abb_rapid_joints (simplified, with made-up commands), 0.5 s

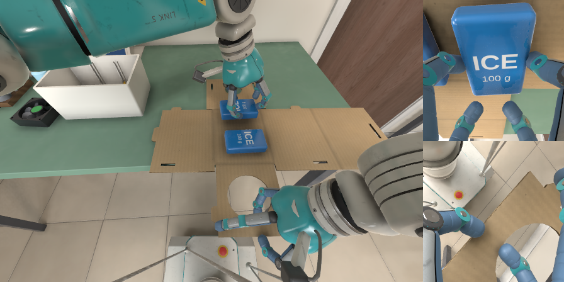R joints 24 42 -77 124 35 -59 80, 195 -82 -3, -2 45 -89, 100 6 1, 23, tips 0 -20 111, 75 0 122, 0 17 111, -75 0 122. L joints 53 -1 -52 58 -128 73 102, 455 -92 55, 1 -34 -94, 69 68 -25, 57, tips 0 47 123, 41 0 123, 0 -24 120, -22 0 119. Torso joints 538. Base. Head 0 54. Camera 149 0 322, 58 0 -81, 0 -100 0
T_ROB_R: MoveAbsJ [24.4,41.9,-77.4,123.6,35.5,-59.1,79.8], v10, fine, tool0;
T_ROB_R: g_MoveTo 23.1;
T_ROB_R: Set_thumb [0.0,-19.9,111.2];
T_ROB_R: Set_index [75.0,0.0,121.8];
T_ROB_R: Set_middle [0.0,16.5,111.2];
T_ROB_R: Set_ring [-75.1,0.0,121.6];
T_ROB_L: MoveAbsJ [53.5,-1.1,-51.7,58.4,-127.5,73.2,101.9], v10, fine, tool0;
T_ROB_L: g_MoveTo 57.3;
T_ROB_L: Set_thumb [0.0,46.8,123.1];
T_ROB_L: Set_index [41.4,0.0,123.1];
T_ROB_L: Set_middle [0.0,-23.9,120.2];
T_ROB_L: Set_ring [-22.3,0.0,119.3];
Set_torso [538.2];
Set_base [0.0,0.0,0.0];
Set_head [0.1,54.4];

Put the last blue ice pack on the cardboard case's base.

T_ROB_R: MoveAbsJ [24.5,41.9,-77.4,123.3,35.8,-58.9,79.6], v10, fine, tool0;
T_ROB_R: g_MoveTo 37.3;
T_ROB_R: Set_thumb [0.0,-25.4,111.2];
T_ROB_R: Set_index [88.6,0.0,114.0];
T_ROB_R: Set_middle [0.0,25.1,111.2];
T_ROB_R: Set_ring [-89.1,0.0,113.7];
T_ROB_L: MoveAbsJ [52.7,-2.8,-52.5,52.8,-127.6,69.2,98.9], v50, fine, tool0;
T_ROB_L: g_MoveTo 42.0;
T_ROB_L: Set_thumb [-1.0,32.5,121.0];
T_ROB_L: Set_index [23.7,7.0,119.9];
T_ROB_L: Set_middle [0.0,-23.8,120.2];
T_ROB_L: Set_ring [-21.4,0.0,119.3];
Set_base [0.1,0.0,0.0];
